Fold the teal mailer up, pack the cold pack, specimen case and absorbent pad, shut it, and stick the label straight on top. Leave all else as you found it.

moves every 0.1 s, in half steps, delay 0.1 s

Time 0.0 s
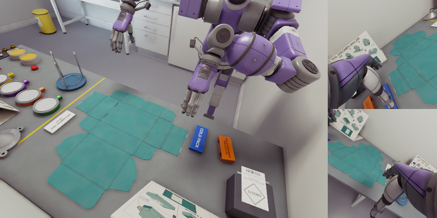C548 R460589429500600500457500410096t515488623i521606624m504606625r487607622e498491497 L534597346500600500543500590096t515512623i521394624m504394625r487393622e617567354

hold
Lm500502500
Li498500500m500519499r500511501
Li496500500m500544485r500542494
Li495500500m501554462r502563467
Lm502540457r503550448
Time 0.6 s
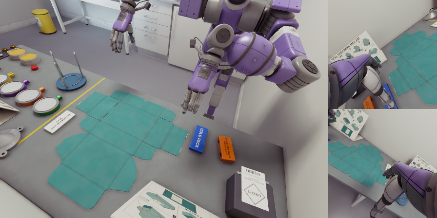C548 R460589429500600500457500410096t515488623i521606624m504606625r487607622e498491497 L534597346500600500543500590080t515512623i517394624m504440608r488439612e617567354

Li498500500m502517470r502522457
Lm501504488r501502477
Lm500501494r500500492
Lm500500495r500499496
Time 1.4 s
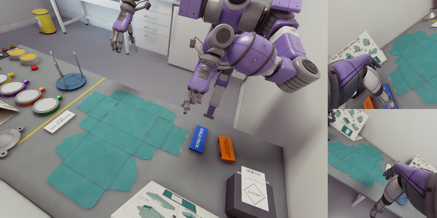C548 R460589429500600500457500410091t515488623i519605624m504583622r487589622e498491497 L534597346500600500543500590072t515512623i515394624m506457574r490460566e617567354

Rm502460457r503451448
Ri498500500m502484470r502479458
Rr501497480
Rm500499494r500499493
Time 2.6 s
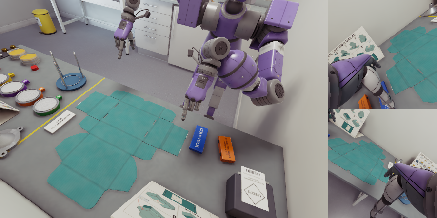C548 R460599429500600500457500410072t515488623i515606624m506544574r490540566e499498493 L534606346500600501543499590072t515512623i515394624m506457574r490460566e608597362

Le487522517
hold
hold
hold
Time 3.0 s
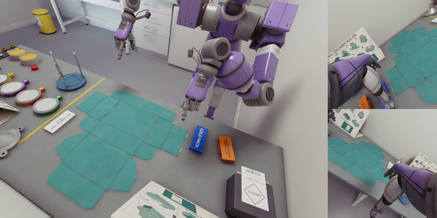C548 R460598429500600500457500410072t515488623i515606624m506544574r490540566e499497493 L534606346500600500543500590072t515512623i515394624m506457574r490460566e607600364

hold
R496500495497500500500
R490498487492502501500
R484494478485502503500
R477494470479504504500
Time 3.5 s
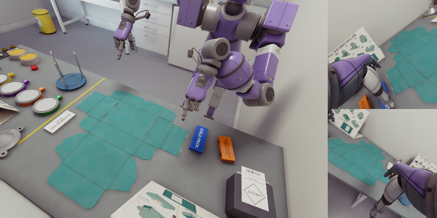C548 R459598427499600496456496410072t515488623i515606624m506544574r490540566e497500495 L534606346500600500543500590072t515512623i515394624m506457574r490460566e607600364

R472492464476506505500
R466492459474510505500e460558542
R466494456474512505500e455572546
R465500453473514502500e449588544
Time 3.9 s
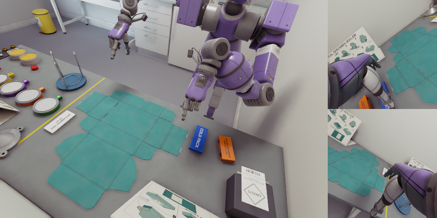C548 R453596418496598480452480415072t515488623i515606624m506544574r490540566e490511503 L534606346500600500543500590072t515512623i515394624m506457574r490460566e607600364

R469506451477512497500e448596535
R480512447482510494500e446604524
R494518442489506489500e446612511
R511526436494500485500e447616497
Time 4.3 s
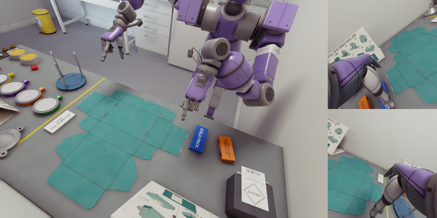C548 R448598407496594466444469423072t515488623i515606624m506544574r490540566e479531508 L534606346500600500543500590072t515512623i515394624m506457574r490460566e607600364

R524534435503494487500e451616482
R527540438512486497500e454616465
R533542440522474504500e457610447
R545534438524464508500
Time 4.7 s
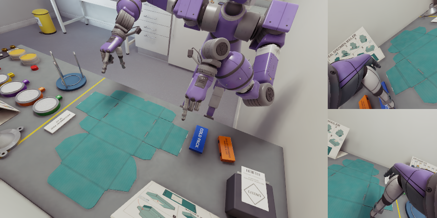C548 R452605395504595470448476418072t515488623i515606624m506544574r490540566e469555502 L534606346500600500543500590072t515512623i515394624m506457574r490460566e607600364

R558524434524454508500e470582421
R565510434521448509500e477566412
R573496438518444509500e482546411
R578488444517442508500e487530412
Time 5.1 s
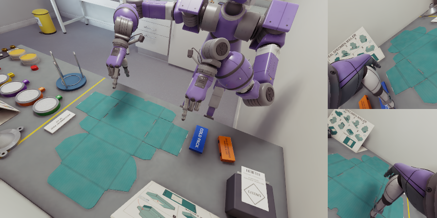C548 R465609382506599487479489403072t515488623i515606624m506544574r490540566e464569484 L534606346500600500543500590072t515512623i515394624m506457574r490460566e607600364

R574482453511444509500
R565478461508450509500
R555480471507458508500
R541482479505466506500
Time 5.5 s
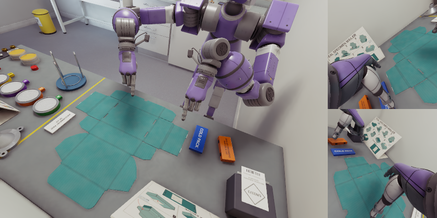C548 R479605373502600498517497401072t515488623i515606624m506544574r490540566e463572469 L534606346500600500543500590072t515512623i515394624m506457574r490460566e607600364

R528488486502476504500
R515492494502488501500
R506498499
R500500500500500500500
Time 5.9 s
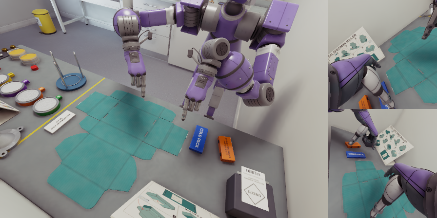C548 R484603371500600500531500405072t515488623i515606624m506544574r490540566e463573464 L534606346500600500543500590072t515512623i515394624m506457574r490460566e607600364

hold
hold
B501499497
B503495486
B507490468
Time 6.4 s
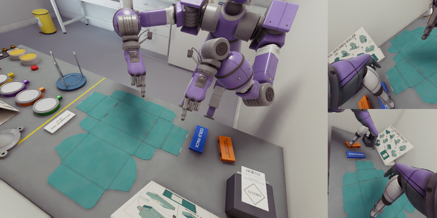C548 R482603372500600500530500404072t515488623i515606624m506544574r490540566e462573466 L532606347500600500545500590072t515512623i515394624m506457574r490460566e604600363

B511484450
B513479439
B514477434
B513478436
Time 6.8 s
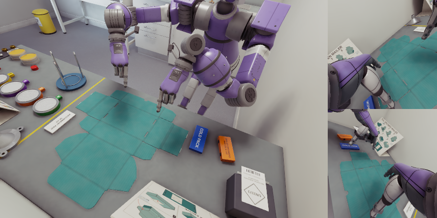C548 R459603390500600500514500401072t515488623i515606624m506544574r490540566e455573486 L504606357500600500559500581072t515512623i515394624m506457574r490460566e578600362

B511482446
B508487461
B504494480
hold
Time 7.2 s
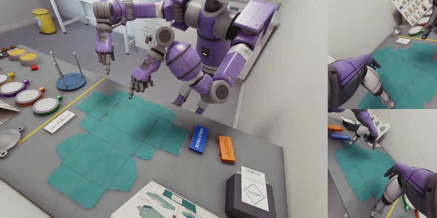C548 R444603406500600499502499400072t515488623i515606624m506544574r490540566e452573502 L484606368501600500568500574072t515512623i515394624m506457574r490460566e559600364

hold
hold
hold
hold
